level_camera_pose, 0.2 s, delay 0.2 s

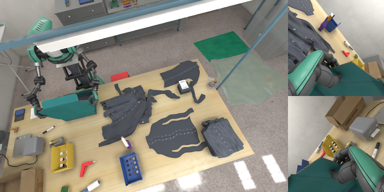R -1055 1170 409, 92 24 -32, -38 33 -86, 23, tips 15 30 123, 21 66 124, 4 69 124, -13 70 121, -27 71 109. L -627 1171 507, -68 23 -70, -73 -35 59, 24, tips 15 -29 123, 21 -67 124, 4 -69 124, -12 -69 122, -27 -73 109. Base. Camera 1450, -7 90 44, 100 8 0
R236792352592524468462533414023t500500500i500500500m500500500r500500500l500500500 L343793377432523430427465559024t500500500i500500500m500500500r500500500l500500500 B500500500

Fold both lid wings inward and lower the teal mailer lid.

R236792352592524468462533414011t501509499i500495500m500497500r500499500 L343793377432523430427465559015t501493499i500504500m500502500r500502499l500501500
